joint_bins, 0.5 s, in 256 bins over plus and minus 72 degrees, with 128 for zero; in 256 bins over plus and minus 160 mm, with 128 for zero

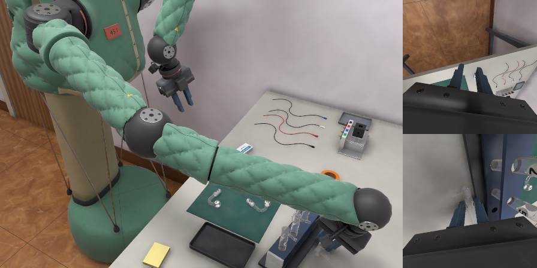R joints 79 27 -88 39 -78 95 116, 997 -350 21, -30 21 -93, -92 21 34, 22. L joints 138 -8 -128 129 101 -47 91, 470 -112 159, 25 17 -95, 41 87 26, 28. Torso joints 630. Camera 987 -1033 804, -36 73 -59, 90 44 -1

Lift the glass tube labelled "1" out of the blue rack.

128 128 128 129 128 127 128 1 128 128 128 128 128 128 128 66 128
